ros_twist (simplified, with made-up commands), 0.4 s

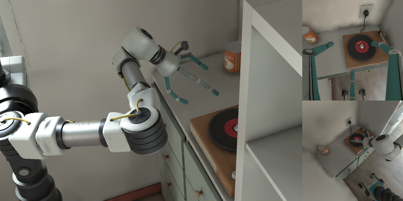R 636 7 1040, 66 -2 -75, -40 -86 -33, 141, tips 0 -77 200, 66 38 200, -67 38 200. Base. Camera 325 -1245 2132, 8 75 -66, 98 -18 -8

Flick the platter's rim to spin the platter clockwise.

twist: {linear: {x: 0.000, y: 0.000, z: 0.000}, angular: {x: 0.00, y: 0.00, z: 0.00}}
gripper: {position: 0.175}
thumb: {thumb_x: 0.000, thumb_y: -0.036, thumb_z: 0.000}
index: {index_x: 0.030, index_y: 0.017, index_z: 0.000}
middle: {middle_x: -0.031, middle_y: 0.017, middle_z: 0.000}
cmd_vel: {linear: {x: 0.000, y: 0.000}, angular: {z: 0.000}}
